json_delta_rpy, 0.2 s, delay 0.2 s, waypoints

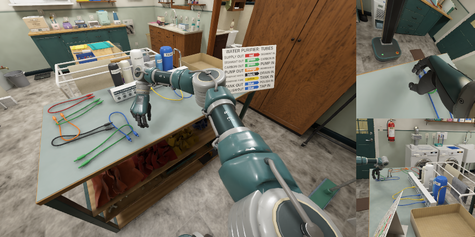R 579 -198 929, -2 -5 -100, -65 76 -2, 30, tips 15 24 125, 23 69 126, 6 69 125, -10 40 66, -22 39 60. Base. Head -36 43. Camera 122 -52 1379, 59 -43 -68, -59 -81 0

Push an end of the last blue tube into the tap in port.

{"arm": {"position": {"x": 22.6, "y": 82.4, "z": 0.0}, "rotation": {"roll": 0.2, "pitch": 1.2, "yaw": -27.4}, "grip": 0.32, "thumb": {"thumb_x": 0.0, "thumb_y": 0.4, "thumb_z": -0.2}, "index": {"index_x": -0.1, "index_y": 0.7, "index_z": -0.2}, "middle": {"middle_x": 0.0, "middle_y": 0.7, "middle_z": 0.3}, "ring": {"ring_x": 0.0, "ring_y": 0.0, "ring_z": 0.1}, "little": {"little_x": 0.1, "little_y": 0.4, "little_z": -1.7}}, "base": {"forward": 0.1, "left": 0.2, "turn_left": 0.0}, "head": {"pan": 0.7, "tilt": 0.0}}
